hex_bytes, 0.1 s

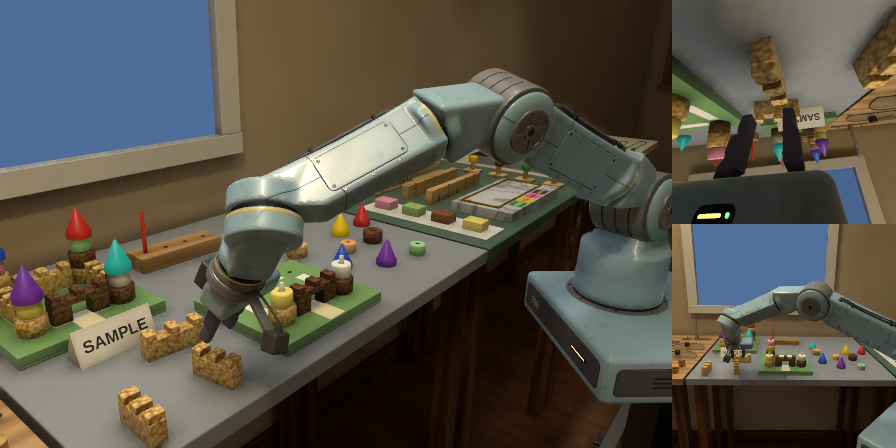R -155 362 625, -41 88 25, -52 0 -86, 33. Camera 439, 0 33 95, 100 -1 0

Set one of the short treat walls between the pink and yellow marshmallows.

8018008008008008008C1
